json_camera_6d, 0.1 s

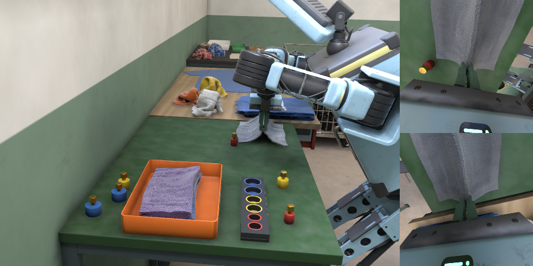R 263 -95 1672, -4 96 26, -99 -8 12, 4. L 232 -22 1465, -2 92 39, 99 7 -12, 4. Base. Camera 530, 2 -94 -33
{"right": {"position": [0.263, -0.095, 1.672], "rotation": [-0.134, 0.252, -0.959, -0.990, -0.076, 0.119], "gripper": 0.004}, "left": {"position": [0.232, -0.022, 1.465], "rotation": [0.136, -0.384, 0.913, 0.991, 0.071, -0.118], "gripper": 0.004}, "base": [0.000, 0.000, 0.000]}

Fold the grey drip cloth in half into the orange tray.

{"right": {"position": [0.264, -0.123, 1.662], "rotation": [-0.134, 0.253, -0.958, -0.990, -0.072, 0.120], "gripper": 0.000}, "left": {"position": [0.233, -0.049, 1.456], "rotation": [0.134, -0.382, 0.914, 0.991, 0.069, -0.116], "gripper": 0.000}, "base": [0.000, 0.000, 0.000]}
